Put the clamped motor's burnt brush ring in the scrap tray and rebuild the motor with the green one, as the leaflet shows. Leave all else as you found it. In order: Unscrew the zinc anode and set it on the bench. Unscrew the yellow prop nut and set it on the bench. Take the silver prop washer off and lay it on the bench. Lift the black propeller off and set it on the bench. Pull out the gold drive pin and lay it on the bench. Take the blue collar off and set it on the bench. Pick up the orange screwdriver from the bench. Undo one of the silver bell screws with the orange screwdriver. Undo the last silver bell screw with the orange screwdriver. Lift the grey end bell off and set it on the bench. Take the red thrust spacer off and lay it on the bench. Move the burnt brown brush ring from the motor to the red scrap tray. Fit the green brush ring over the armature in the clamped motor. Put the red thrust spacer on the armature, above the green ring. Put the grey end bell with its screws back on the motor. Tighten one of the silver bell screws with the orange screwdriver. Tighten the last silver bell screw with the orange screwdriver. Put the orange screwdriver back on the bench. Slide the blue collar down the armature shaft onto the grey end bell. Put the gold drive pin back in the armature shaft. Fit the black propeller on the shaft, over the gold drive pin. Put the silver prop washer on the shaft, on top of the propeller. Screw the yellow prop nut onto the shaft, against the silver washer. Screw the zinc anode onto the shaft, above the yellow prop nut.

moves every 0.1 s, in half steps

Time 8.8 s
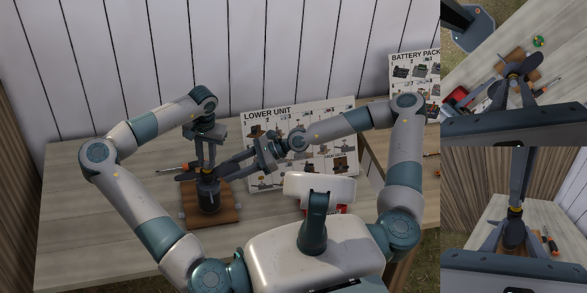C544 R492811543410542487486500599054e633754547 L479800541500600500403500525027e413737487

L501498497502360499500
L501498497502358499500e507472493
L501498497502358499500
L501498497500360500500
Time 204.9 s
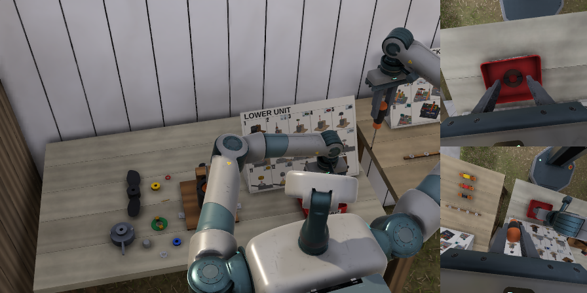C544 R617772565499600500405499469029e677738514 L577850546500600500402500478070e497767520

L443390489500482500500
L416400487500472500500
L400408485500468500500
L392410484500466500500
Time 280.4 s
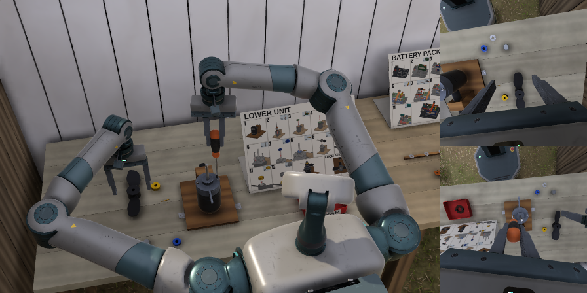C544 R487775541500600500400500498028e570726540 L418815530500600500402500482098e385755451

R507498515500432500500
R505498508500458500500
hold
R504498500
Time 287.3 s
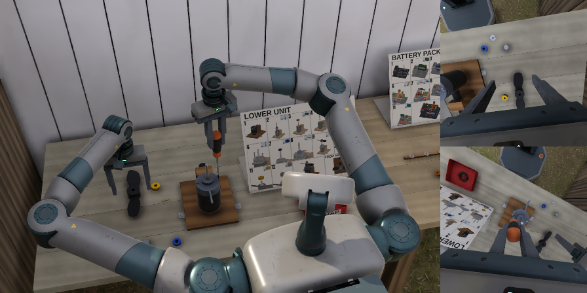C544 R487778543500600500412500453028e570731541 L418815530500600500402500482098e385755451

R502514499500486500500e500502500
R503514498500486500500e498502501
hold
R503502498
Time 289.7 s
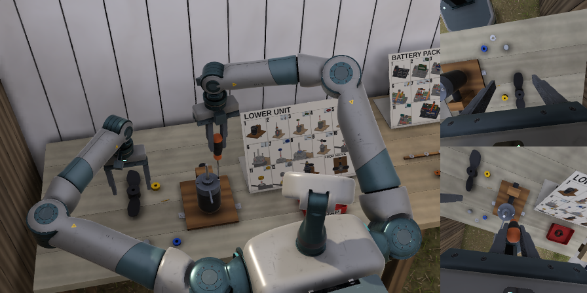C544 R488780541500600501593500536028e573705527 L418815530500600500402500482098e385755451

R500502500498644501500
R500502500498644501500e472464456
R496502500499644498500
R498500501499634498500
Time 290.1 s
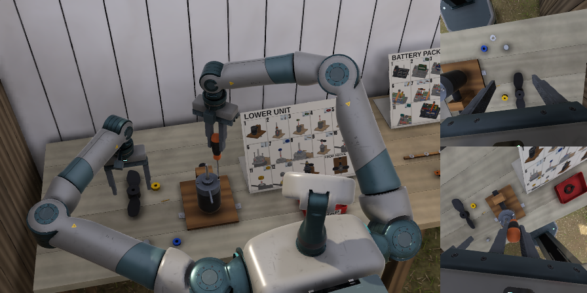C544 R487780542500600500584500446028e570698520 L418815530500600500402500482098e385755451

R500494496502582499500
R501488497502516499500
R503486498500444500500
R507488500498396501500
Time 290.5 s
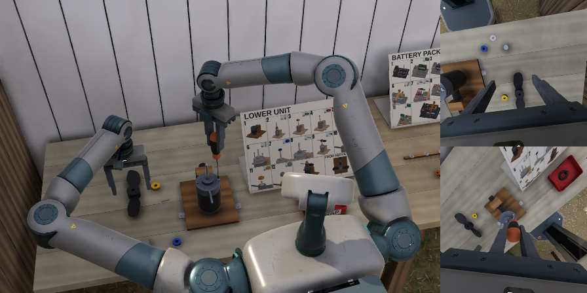C544 R487779541500600500580500441028e568695516 L417815529500600500402500482098e385755451

R509496499498368501500
R507498496500360500500
R505498497500356500500e512544545
R505496497500356500500
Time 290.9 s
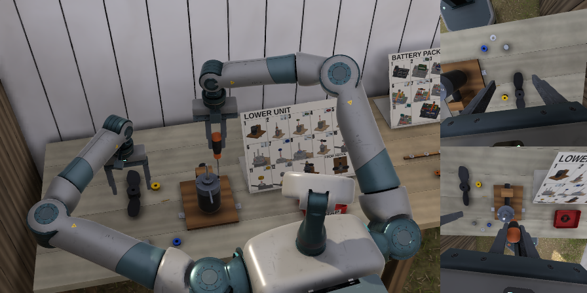C544 R488779541500600500599500517029e571702524 L418815530500600500402500482098e385755451

R508498497501356502500
R509500499501356502500
R506500501500356500500
R506498501500356500500e497550533
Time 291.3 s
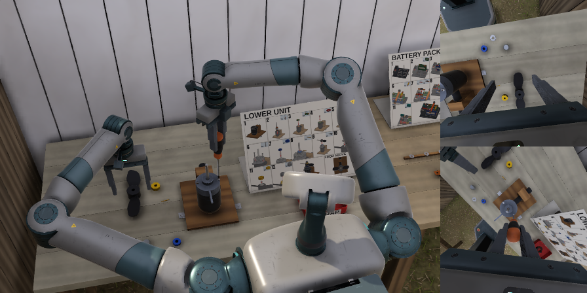C544 R488779542500600500553500585029e574709531 L418815530500600500402500482098e385755451

R504498502500356500500
R503498501500356500500
R503498501500356500500
R504498502500356500500e491542523
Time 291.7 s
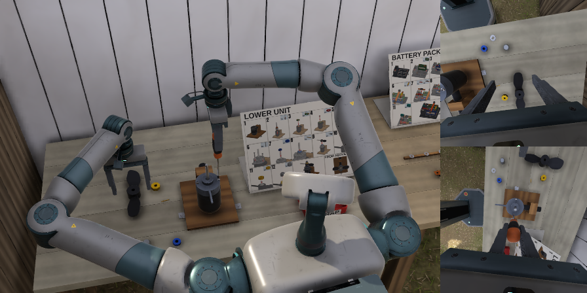C544 R488779542500600500473500596029e574717536 L418815530500600500402500482098e385755451

R502498503500356500500
R501498502500356500500
R500498500500356500500
R499498498502356499500
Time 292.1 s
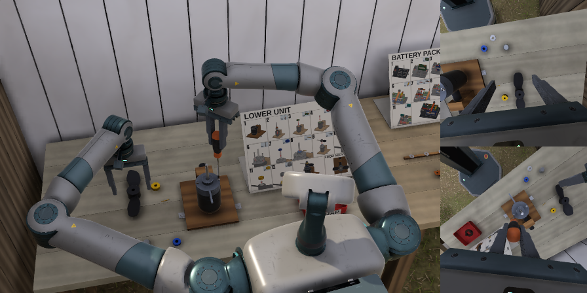C544 R488779543499600500411500545029e573723539 L418815530500600500402500482098e385755451

R496498498502356499500e485534510
R498498497502356499500
R501498497500356500500
R501498497500362500500
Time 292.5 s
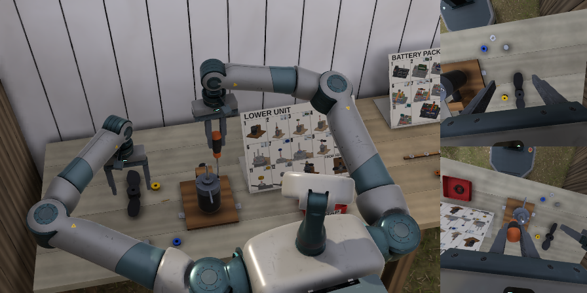C544 R487778543500600500407500464029e571729541 L417815530500600500402500482098e385755451

R502498499500402500500
R501498497502446499500
hold
hold
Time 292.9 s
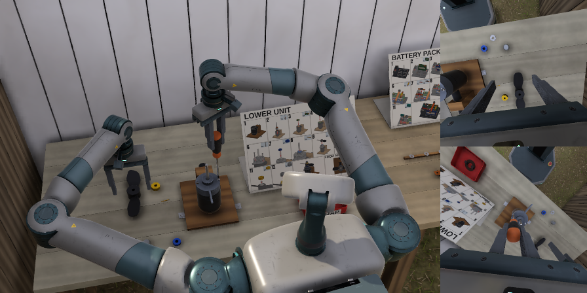C544 R487779542500600500424500435028e570732542 L418815530500600500402500482098e385755451

hold
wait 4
R504498500
hold
hold
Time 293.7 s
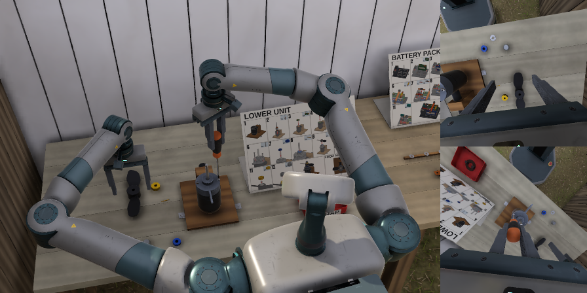C544 R487779543500600500424500435028e570731542 L418815530500600500402500482098e385755451

R502506499500492500500e499498498
R501512497500486500500e502498499
R502512496500486500500e502498499
hold
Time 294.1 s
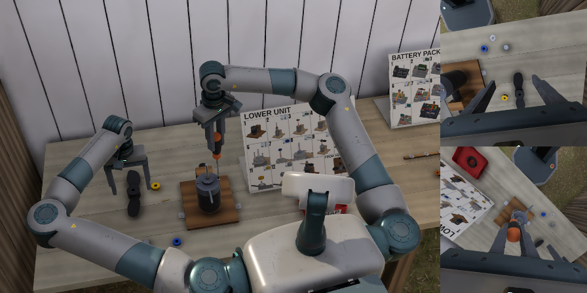C544 R487780543500600500427500431029e571731542 L418815530500600500402500482098e385755451

R503504498
hold
hold
R504504500500546500500
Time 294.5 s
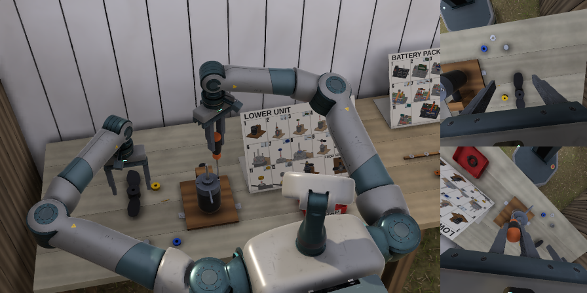C544 R487780543500600500428500431028e571730541 L418815530500600500402500482098e385755451

R506504501500592500500
R506504501500630500500
R507504500500642500500e508474490
R506504498500646500500
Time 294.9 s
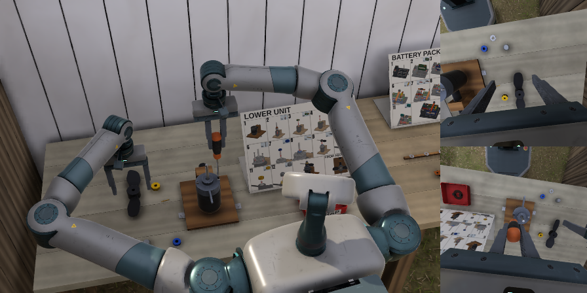C544 R488780543500600500400500493028e572727540 L418815530500600500402500482098e385755451

R508504497500646500500
R508504497500646500500
R507504496500646500500e504466483
R507504496500646500500e500464481
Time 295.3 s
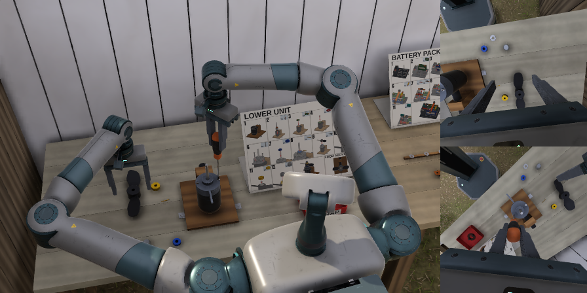C544 R488780543500600500428500570028e574722538 L418815530500600500402500482098e385755451

R506504494500646500500e499462479
R506504494500646500500e498462478
R503504493500646500500e494462475
R503504493500646500500
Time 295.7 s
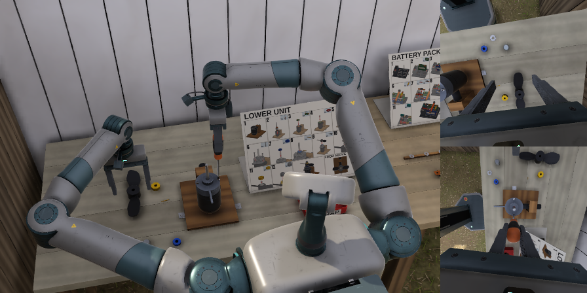C544 R489780542499600500504500600028e574714534 L418815530500600500402500482098e385755451

R503504493500646500500
R501504494500646500500e487460468
R501504494500646500500
R498504497499646498500
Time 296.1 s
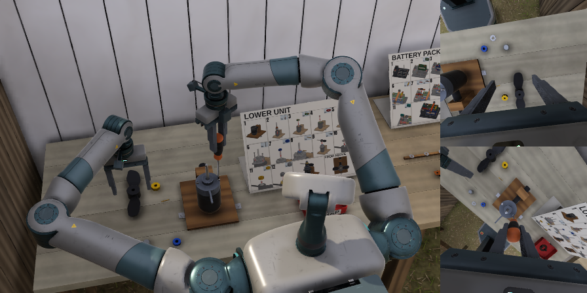C544 R489780541499600500577500564028e574707529 L418815530500600500402500482098e385755451

R498504497499646498500
R497504499499646498500e472458456
R501504497500646500500
R498504497502646499500
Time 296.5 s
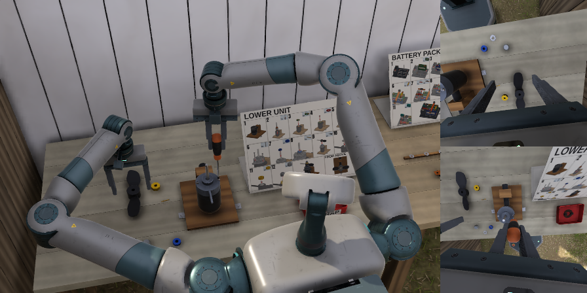C544 R488780541499600499599501486028e571700522 L418815530500600500402500482098e385755451

R499502498502636499500
R501494497502584499500
R504488500500518500500
R506486498500446500500
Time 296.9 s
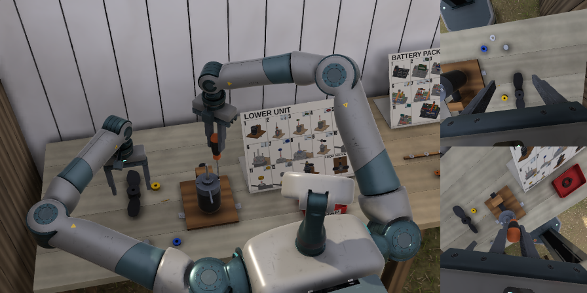C544 R487779541500600500585500448028e568695516 L417815530500600500402500482098e385755451

R508488497500396500500
R506494498500368500500
R506498498500358500500e510546546
R504498500500358500500
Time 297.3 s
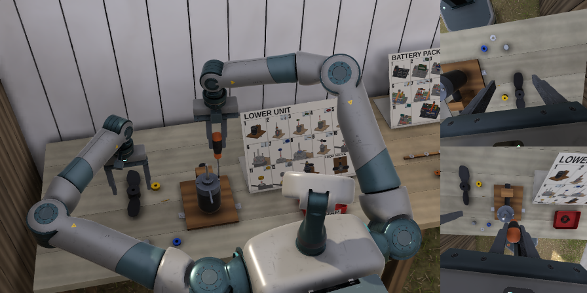C544 R488779541500600500600500508028e571700523 L418815530500600500402500482098e385755451

R504498500500356500500
R504498500500356500500
R506498501500356500500
R506500501500356500500
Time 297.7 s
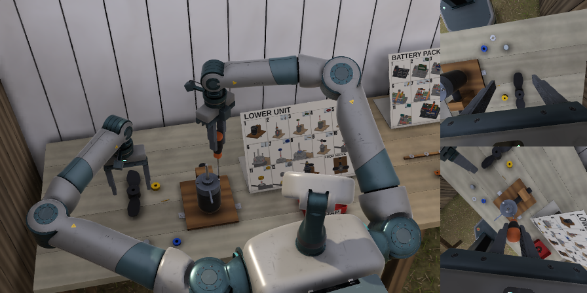C544 R488779542500600500561500579028e573708530 L418815530500600500402500482098e385755451

R506498501500356500500e502546532
R506498501500356500500
R503498501500356500500
R503500501500356500500
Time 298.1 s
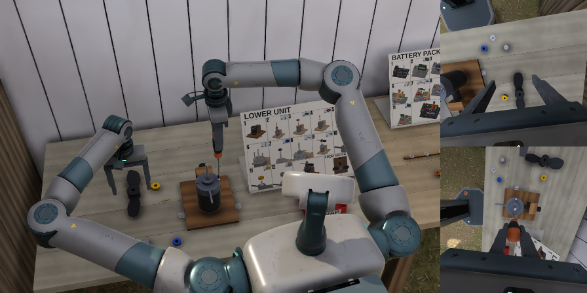C544 R489779542500600500482500598028e574715535 L418815530500600500402500482098e385755451

R501500502500356500500e490544521
R501498502500356500500
R501498502500356500500
R500498500500356500500
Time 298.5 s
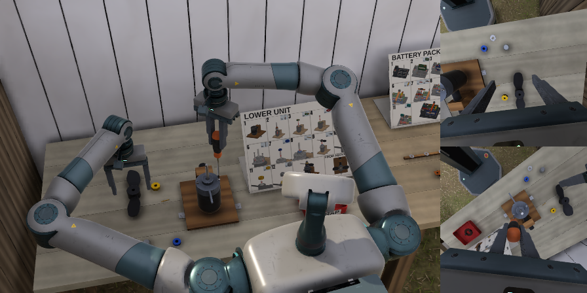C544 R488779543500600500410500544028e573722538 L418815530500600500402500482098e385755451

R500498500500356500500
R498498497502356499500e483534511
R497498495502354499500
R498498494502354499500
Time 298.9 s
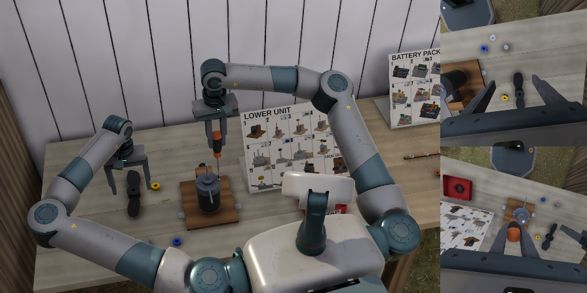C544 R488779543500600500407500463028e572728541 L418815530500600500402500482098e385755451

R501498497500362500500
R503498498500402500500
R502498499500448500500
hold
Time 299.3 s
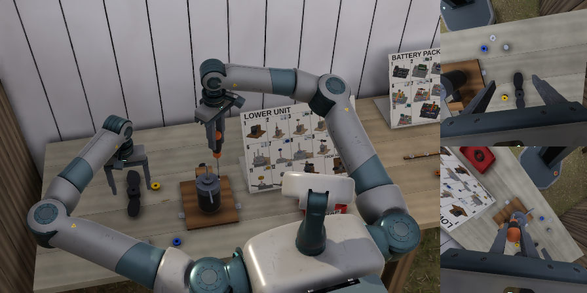C544 R487779543500600500438500421028e570732542 L418815530500600500402500482098e385755451

hold
hold
hold
R502506499500492500500
R502514499500486500500
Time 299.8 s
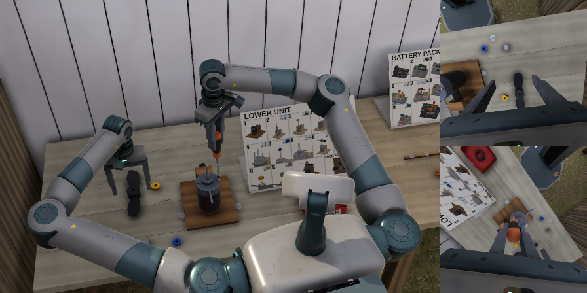C544 R487779543500600500440500420028e570732542 L418815530500600500402500482098e385755451

R501514497500486500500
hold
hold
hold
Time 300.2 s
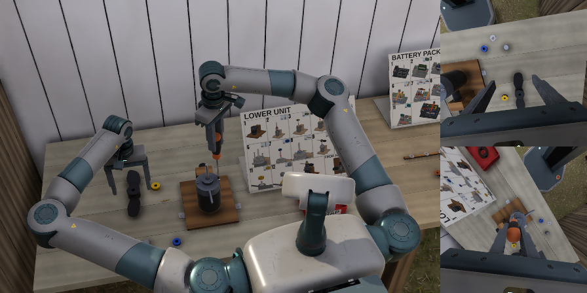C544 R487780543500600500445500416028e570733542 L418815529500600500402500482098e385755451

hold
R503504501500546500500e502490496
R506504498501592502500
R507504500501630502500
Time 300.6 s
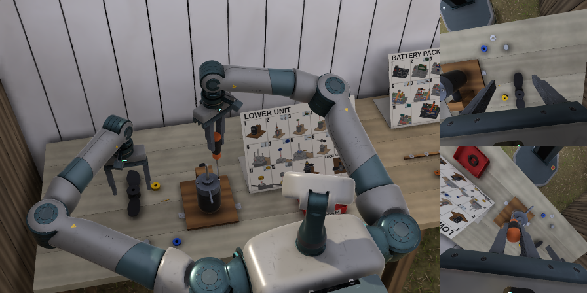C544 R487780543500600500423500436028e570731542 L418815530500600500402500482098e385755451

R509504499501642502500
R506504501500646500500
R506504498500646500500e505472490
R506504498500646500500
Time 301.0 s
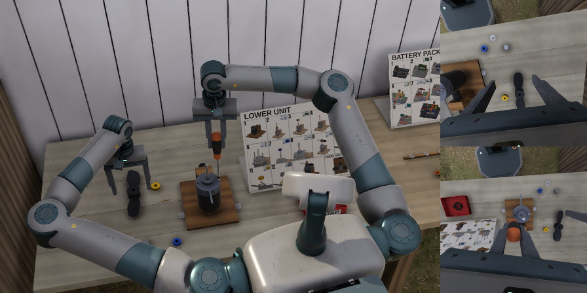C544 R488780543500600500401500513028e572727540 L418815530500600500402500482098e385755451

R506504498500646500500
R506504498500646500500e505468485
R505504497500646500500
R505504497500646500500
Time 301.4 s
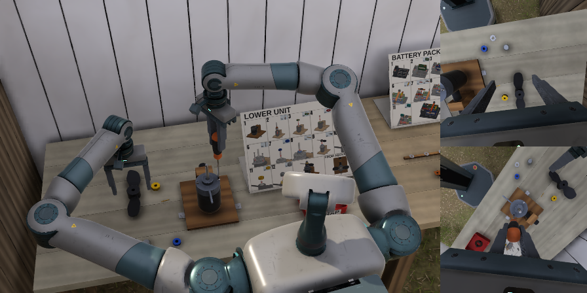C544 R488780543500600500443500582028e573721538 L418815530500600500402500482098e385755451

R506504491503646501500
R504504491503646501500e499460477
R504504495500646500500e496458472
R501504494500646500500
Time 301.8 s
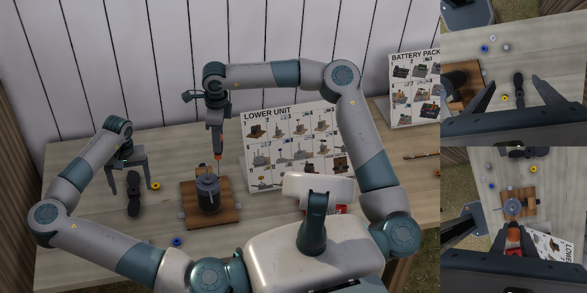C544 R489780542500600500523500597028e574714534 L418815529500600500402500482098e385755451

R501504494500646500500
R498504494502646499500
R500504496500646500500
R501504497500646500500
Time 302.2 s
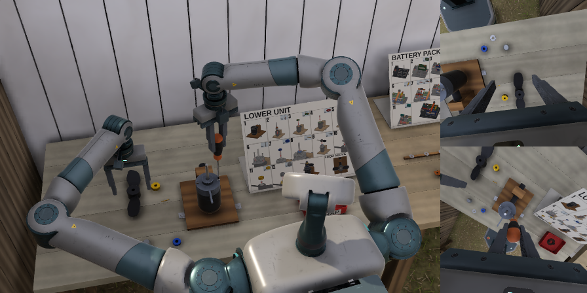C544 R488780541500600500588500548028e573707529 L418815529500600500402500482098e385755451

R499504498500646500500e479458459
R499504498500646500500
R498502497502636499500
R501496497502584499500
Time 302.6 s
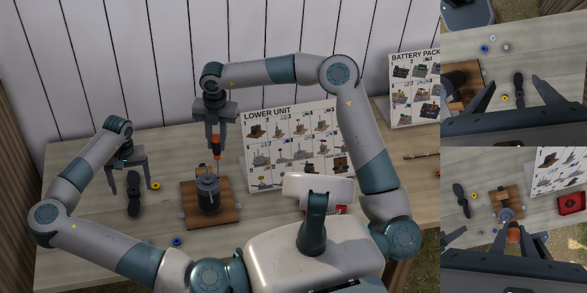C544 R488780541500600500598500478028e570699522 L418815530500600500402500482098e385755451

R502488496502518499500
R506486498500446500500
R509488499500398500500
R511494498500370500500
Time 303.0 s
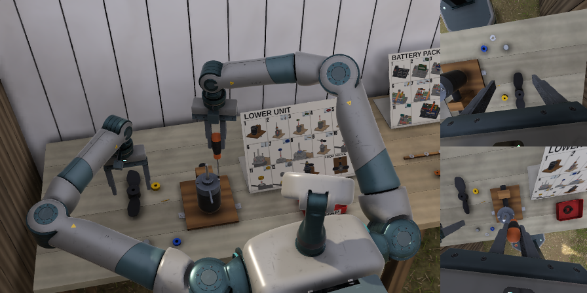C544 R488779541500600500599500489028e571700522 L417815530500600500402500482098e385755451

R507498500500360500500e511546543
R506498498500356500500
R506498501500356500500
R506498501500356500500
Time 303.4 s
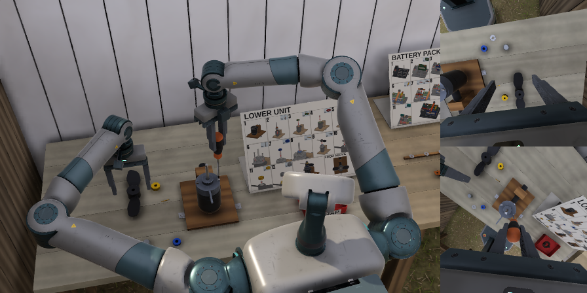C544 R488779541500600500576500565028e573707529 L417815530500600500402500482098e385755451

R507498503500356500500
R507498503500356500500e499548532
R504498502500356500500
R503500501500356500500
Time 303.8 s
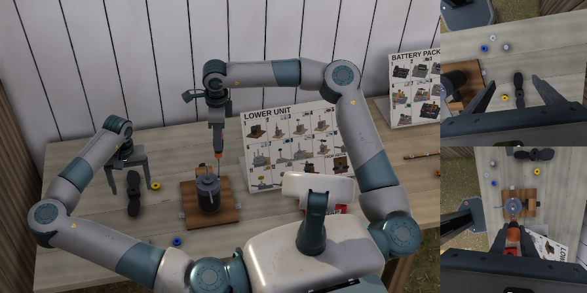C544 R489779542500600500492500600028e575715535 L418815530500600500402500482098e385755451

R501498502500356500500e488544522
R501498502500356500500
R500498504500356500500
R499498498502356499500
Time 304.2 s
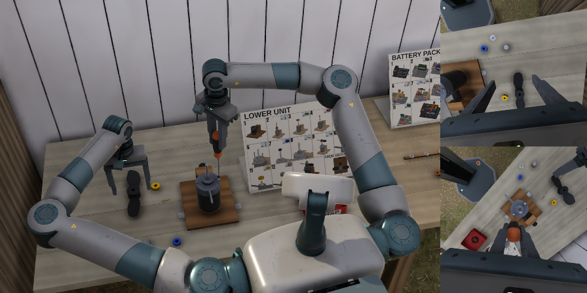C544 R489779543500600500427500569028e574722538 L418815530500600500402500482098e385755451

R497500499502356499500e483536514
R498498497502356499500
R500498500500356500500
R499498498500354500500
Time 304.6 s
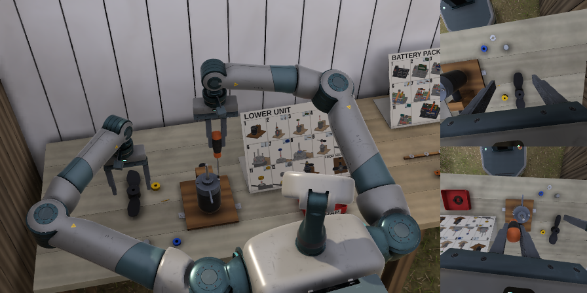C544 R488779543500600500402500482028e572727541 L417815530500600500402500482098e385755451

R501498497500354500500
R498498494502356499500
R498498494502364499500e483522504
R500498493502402499500
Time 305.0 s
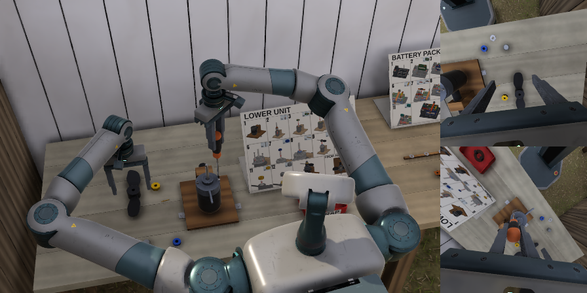C544 R487779543500600500438500421028e570733542 L418815530500600500402500482098e385755451

R502498496
R503498498500482500500
hold
hold
